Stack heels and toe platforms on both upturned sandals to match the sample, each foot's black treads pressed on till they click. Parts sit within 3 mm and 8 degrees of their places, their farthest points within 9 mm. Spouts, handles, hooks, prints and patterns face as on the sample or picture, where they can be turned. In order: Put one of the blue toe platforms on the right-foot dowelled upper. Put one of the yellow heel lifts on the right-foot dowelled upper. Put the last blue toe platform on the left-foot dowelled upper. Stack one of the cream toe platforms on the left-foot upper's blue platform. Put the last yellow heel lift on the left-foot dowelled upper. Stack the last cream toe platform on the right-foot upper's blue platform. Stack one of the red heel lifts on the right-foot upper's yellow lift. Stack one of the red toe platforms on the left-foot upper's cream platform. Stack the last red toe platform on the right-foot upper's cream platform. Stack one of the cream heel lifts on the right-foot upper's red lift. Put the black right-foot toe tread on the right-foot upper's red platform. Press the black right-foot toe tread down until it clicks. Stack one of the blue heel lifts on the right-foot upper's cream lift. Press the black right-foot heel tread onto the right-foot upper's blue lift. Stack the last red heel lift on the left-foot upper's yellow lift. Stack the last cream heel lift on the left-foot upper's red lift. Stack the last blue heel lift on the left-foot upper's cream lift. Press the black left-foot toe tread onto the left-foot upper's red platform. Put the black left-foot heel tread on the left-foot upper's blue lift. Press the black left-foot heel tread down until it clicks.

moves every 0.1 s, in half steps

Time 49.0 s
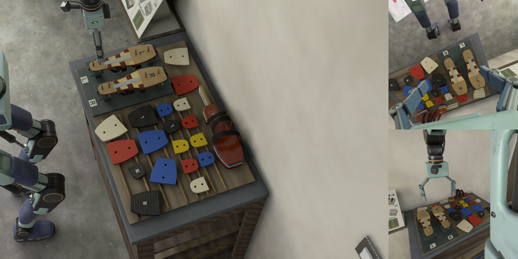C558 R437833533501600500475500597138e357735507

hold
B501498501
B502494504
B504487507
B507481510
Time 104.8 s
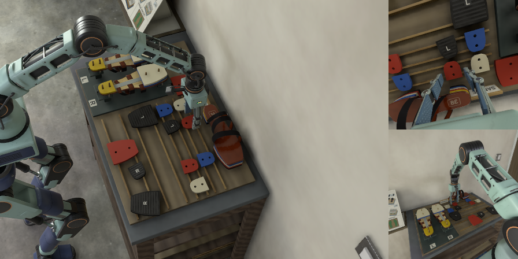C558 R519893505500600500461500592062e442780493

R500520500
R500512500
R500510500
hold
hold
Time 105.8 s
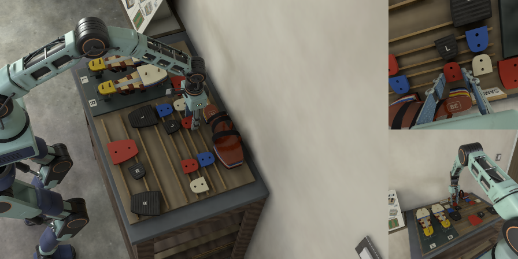C558 R519895505501600500461500592048e443782494

hold
R496482501
R487464504500500500496
R456448514
R423440523
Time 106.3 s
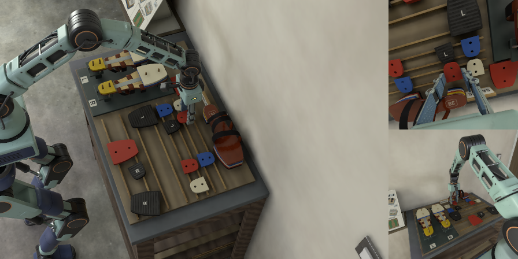C558 R512887507501600500461500592048e438774494

R401440529
R396448530
R394452532
R392452532
R390460533
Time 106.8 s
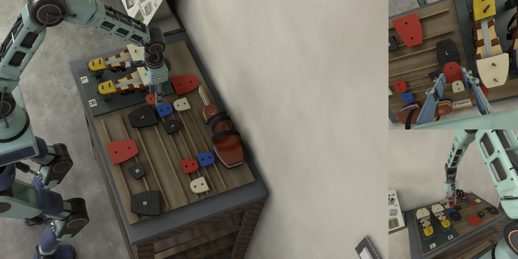C558 R483873515502600500461500592048e416753495

R386468533
R384476536
R384482536
R386492535
R392500532
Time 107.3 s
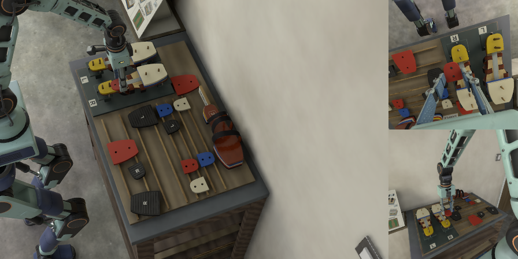C558 R451868525501600500461500592048e395741492

R419506524
R450506515
R477504508
hold
hold
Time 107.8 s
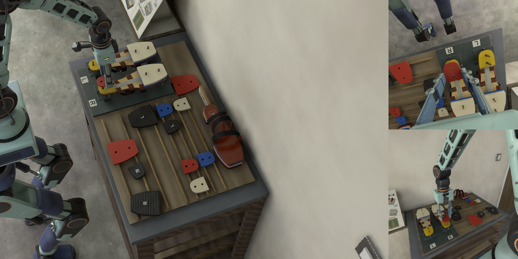C558 R441869528500600500461500592048e389739490

hold
R500506500
R500512500
R500514500
R502512500
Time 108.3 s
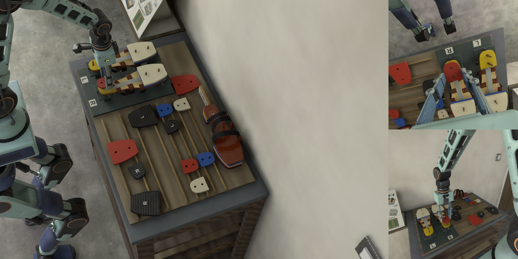C558 R441871528500600500461500592048e390739491

R502510500
R500510500
R500514500
R500518500
R500522500
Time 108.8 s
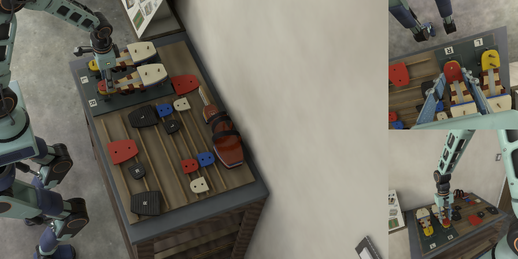C558 R442875528500600500461500592048e392741493

R500520500
R500512500500500498500
hold
hold
hold
R500500500500500500513
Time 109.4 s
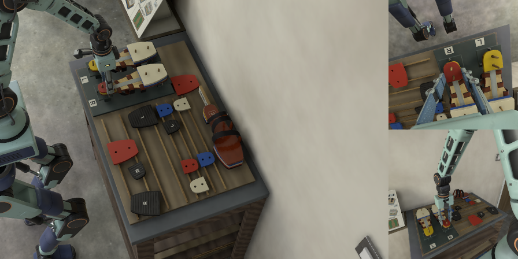C558 R442878528501600500461500592048e393741495

hold
hold
hold
hold
hold
R502484498500500500538
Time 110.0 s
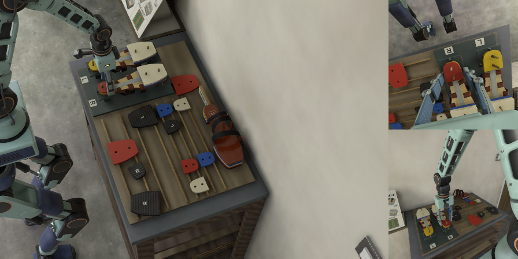C558 R442878528501600500461500592061e393741495

R503466491
R507454460
R516458428
R521482405
R521512397
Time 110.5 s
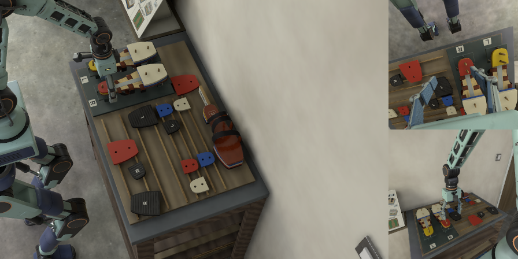C558 R445869514501600501461500592099e388737485

R523534395
R523546397
R521552399
R521552399500502500500
R520550403
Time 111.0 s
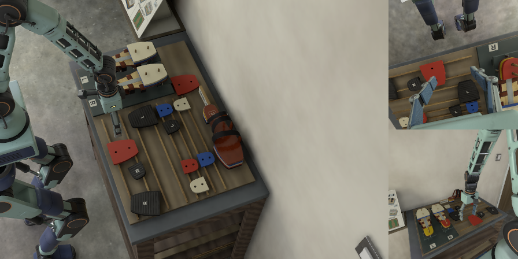C558 R451881485501600501461499592099e398740481

R519548408
R515534433
R509520458
R505510481
hold
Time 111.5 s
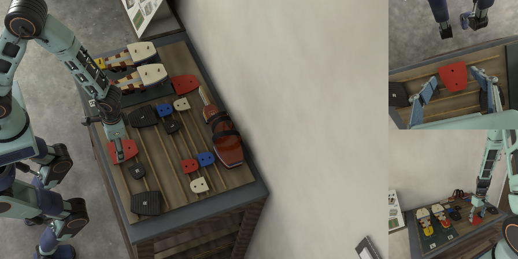C558 R454889469501600501461500592099e409744475

R500500500
hold
R500502500
R500518502
R500532502
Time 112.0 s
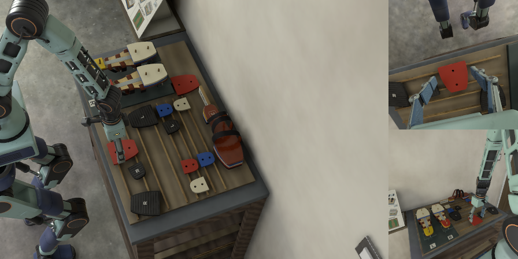C558 R455891469501600500461500592099e410745476

R500530500
R500522498
R500514500
R500508500
R500504500
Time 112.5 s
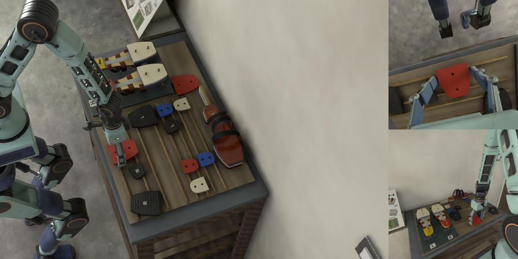C558 R455896469501600500461500592099e415748476

hold
hold
R500498500500500500482
hold
R500500500
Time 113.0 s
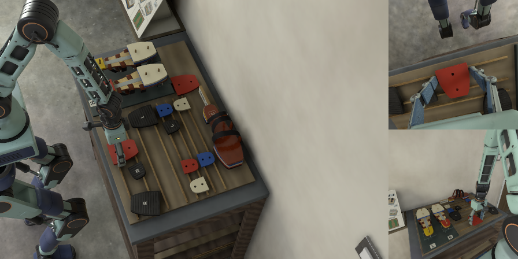C558 R455896469501600500461500592091e415748476

hold
hold
hold
hold
R500502500500500500496
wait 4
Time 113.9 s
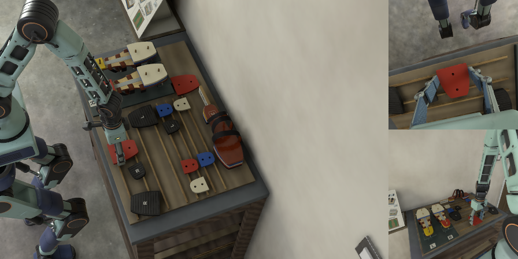C558 R455896469501600500461500592084e415748476

R500484502
R502466512
R503450540
R508444572e448478541
R509446592e455484544
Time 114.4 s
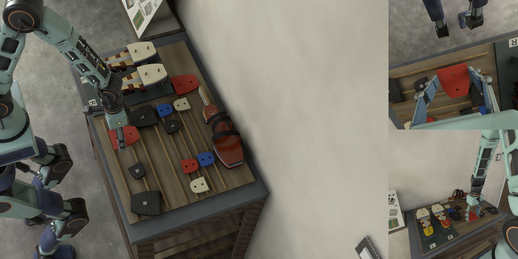C558 R456885480501600500461500592084e406743480

R511452604
R512456606
R512456607
R510460608
R510464610
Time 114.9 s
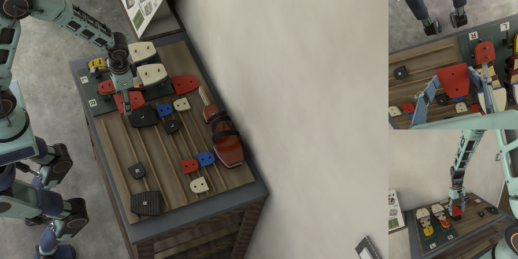C558 R458873510501600500461500592084e398741489

R513470611
R512476609502498500500
R511486614
R511494614
R513500613
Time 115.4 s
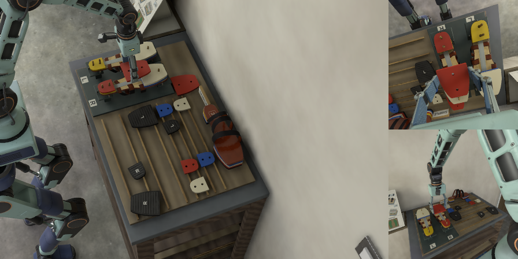C558 R461868541501600500461500592084e400746502

R513502611
R511504614
R509508604
R509508576
R506506548
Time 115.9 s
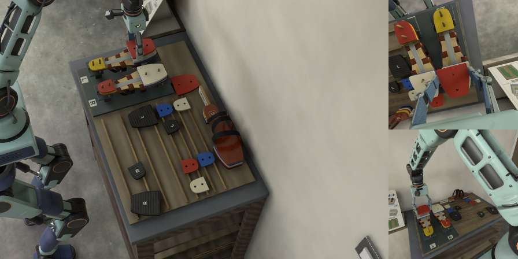C558 R464870568501600500461500592084e405757516

R504502522
R501500506
hold
hold
R500506498
R500510498
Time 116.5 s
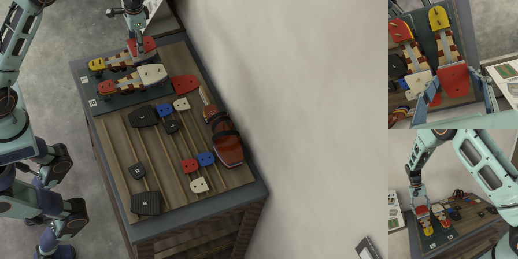C558 R464870569501600501461499592084e405758518

R500512498
R500510500
R500510500
R500510500
R500514500
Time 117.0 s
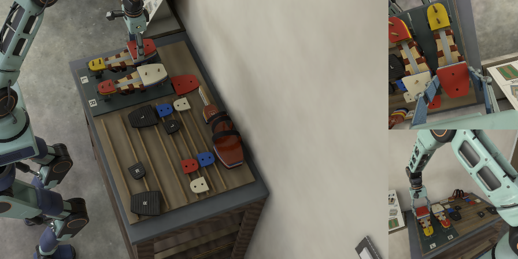C558 R464873569501600501461499592084e406759518

R500516500
R500510500
hold
hold
R500500500500500500514
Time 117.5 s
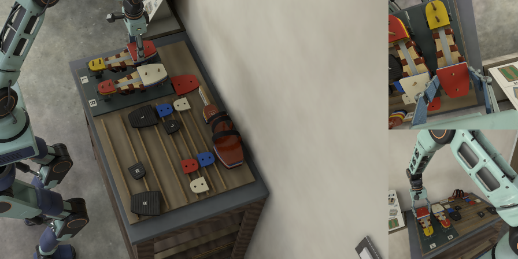C558 R464876569501600501461499592084e407760519

hold
hold
hold
hold
hold
R504482497
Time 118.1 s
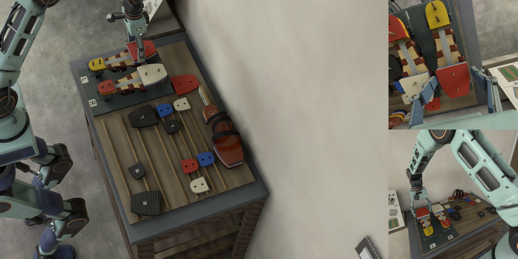C558 R464875569501600501461499592098e407760519

R515464493
R551462477500502500500
R587472461
R607488451498502500500
R611502449500502500500
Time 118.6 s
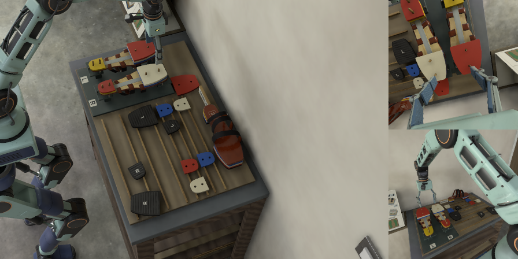C558 R484868560501600500462500592098e414762516

R603528452500502500500
R600552455
R583576464500502500500
R564586471
R543572481
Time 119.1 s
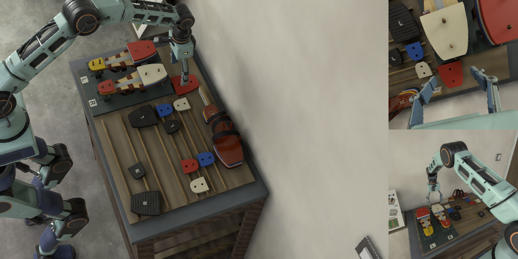C558 R507885549499600500463500593098e432781514

R527548489
R511522496
hold
hold
hold
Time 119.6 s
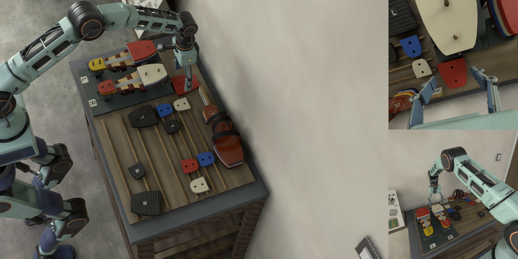C558 R509890548500600500463500593098e436785513

hold
hold
R500522500
R500540500
R500540500
R502524500
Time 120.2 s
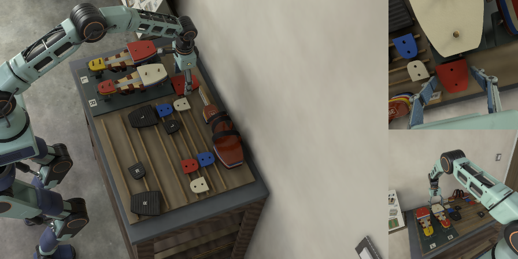C558 R509896549500600500463500593098e437789514

R500514500
R500510500
hold
hold
R500500500500500498482
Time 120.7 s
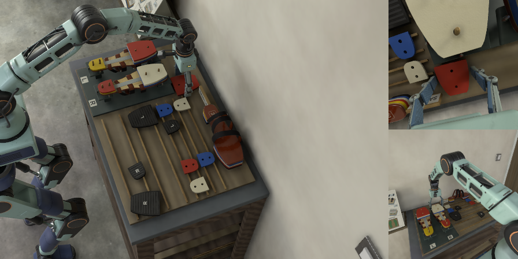C558 R509898548500600500463500593098e437790514

hold
hold
hold
hold
hold
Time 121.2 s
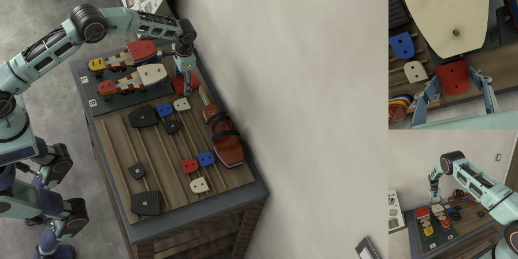C558 R509898549501600500463500593084e437789515

hold
R500484500
R500462500e490482502
R500430500e484468499
R498406500
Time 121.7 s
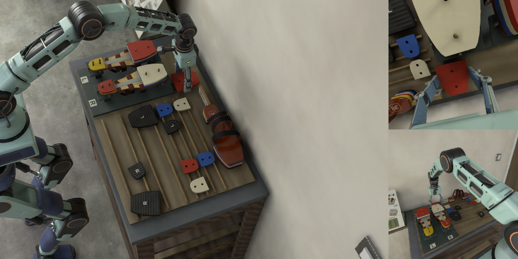C558 R509890549501600500463500593084e435785514

R486398498
R469400495
R436430491500498502500
R408464485
R396488483498498500500
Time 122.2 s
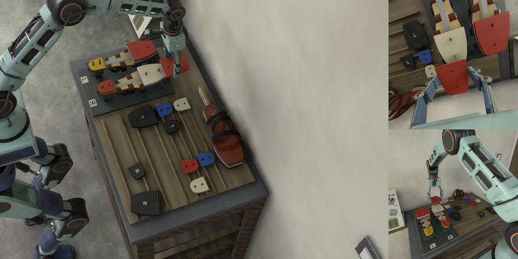C558 R496869546501600501462499593084e422765510

R400502484498496500500
R425510488
R452508492
R477504496
hold
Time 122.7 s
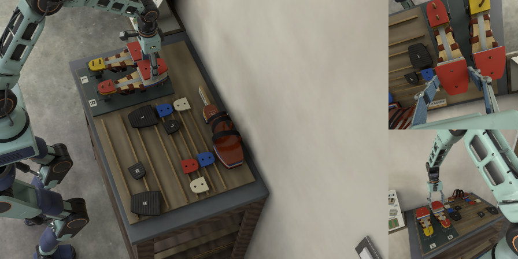C558 R478870543502600500461500592084e411755507

hold
hold
R500506500
R500512500
R500512500
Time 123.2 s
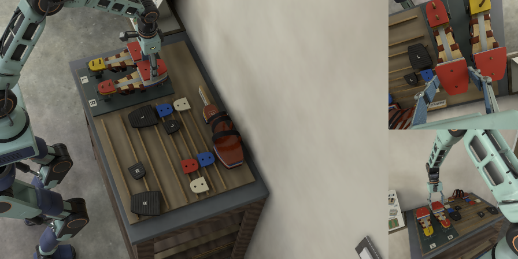C558 R478871544501600500461500592084e412755507

R500508500
R500510500
R500512500
R500514500
R500514500
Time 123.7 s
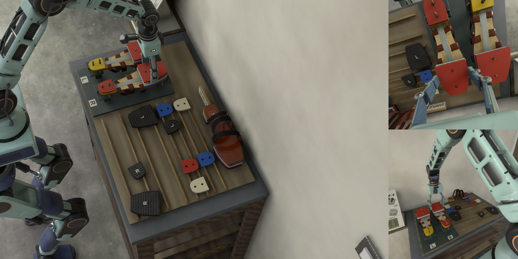C558 R478875544501600500461500592084e413757508

R500510500
R500504500
hold
hold
R500500500500498500514
hold
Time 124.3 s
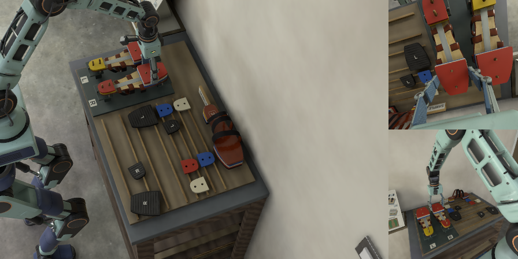C558 R478876544501600500460500592087e413757509

hold
hold
hold
hold
R502482500
R507464495500502500464
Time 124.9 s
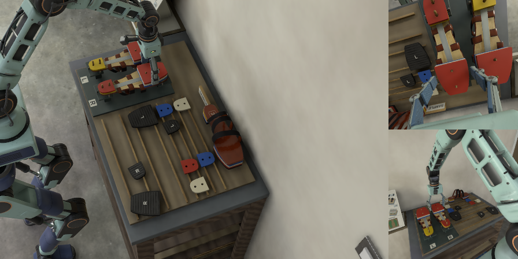C558 R478874544501600500460500592098e413757508

R535456478
R564460461
R585480449
R594500444
R594528444
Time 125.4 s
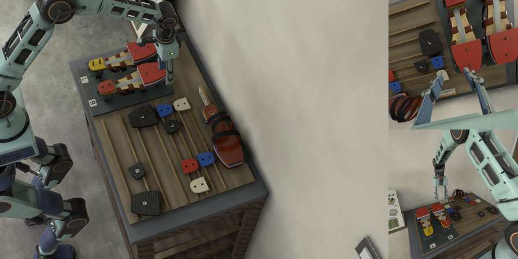C558 R496867533501600500461500592062e421760503

R583552450
R561578463
R535590480
R515576491
R504552497
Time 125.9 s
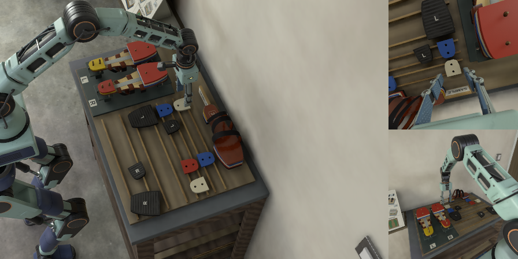C558 R511886524500600500461500592062e435775502

R500524500
R500506500500502500500
hold
R500500500500500500500
R498502500
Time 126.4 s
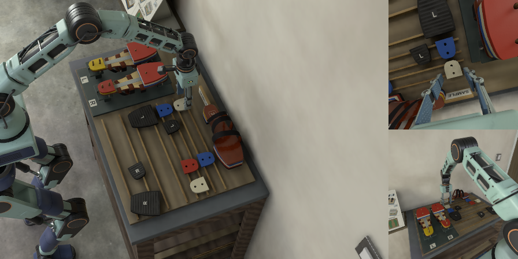C558 R511889524501600500461500592062e436777503

R498512500
R500522500e502510510
R500524500
R500520500
R500514500
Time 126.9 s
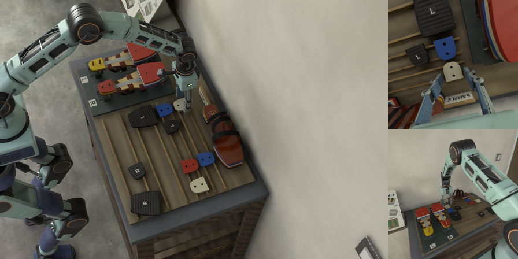C558 R510894524501600500461500592062e437779504

R500510502
R500504502
hold
R500498500500500500483
R500500500
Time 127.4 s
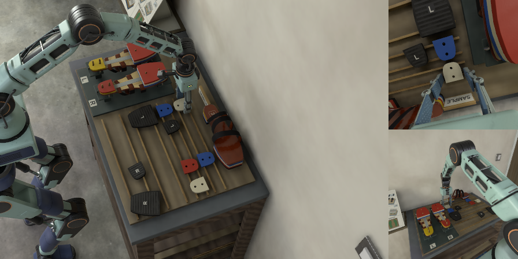C558 R510895524501600500461500592060e437780504

hold
hold
hold
hold
R498484500
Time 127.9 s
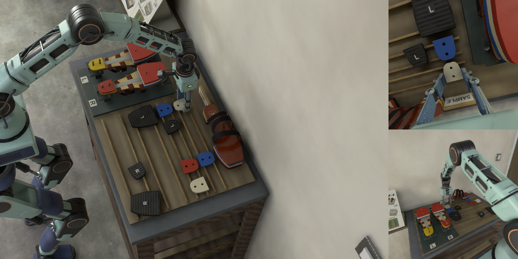C558 R511895524501600500461500592048e437780504

R492462499
R476432502
R458412503
R442406504
R427416502
